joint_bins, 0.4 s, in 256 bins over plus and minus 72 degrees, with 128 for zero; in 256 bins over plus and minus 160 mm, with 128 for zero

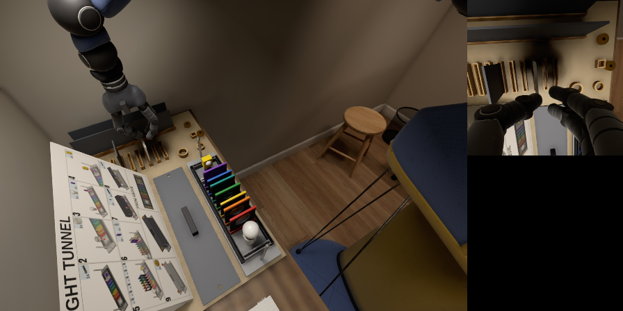R joints 108 48 -128 94 -68 12 -62, 773 -441 154, -7 -1 -100, -96 -26 7, 9, tips 0 -16 177, 15 15 178, -15 15 178. Torso joints 835. Base. Camera 549 94 663, -9 -62 -78, -99 13 1

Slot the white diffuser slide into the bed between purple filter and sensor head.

122 128 133 122 126 126 114 14 128 128 128 128 128 128 128 128 128 126 128 128 128
